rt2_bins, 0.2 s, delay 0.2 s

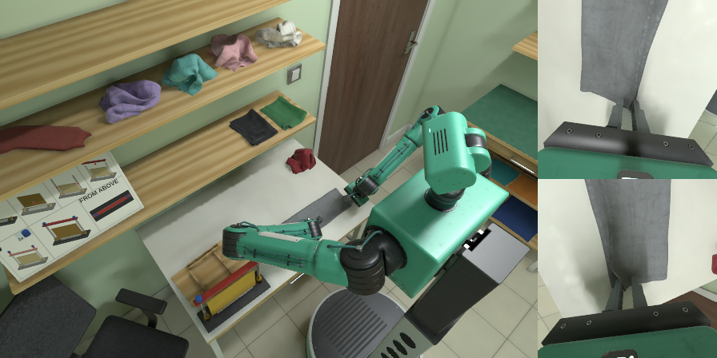R 455 -231 27, 36 1 -93, 93 3 36, 16. L 448 111 24, 38 1 -92, -92 0 -38, 16. Base. Camera -85 673 1405, 50 -39 -77, -63 -78 -1

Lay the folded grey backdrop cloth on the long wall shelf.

0 124 128 144 128 139 128 218 124 128 144 128 139 128 218 128 128 128
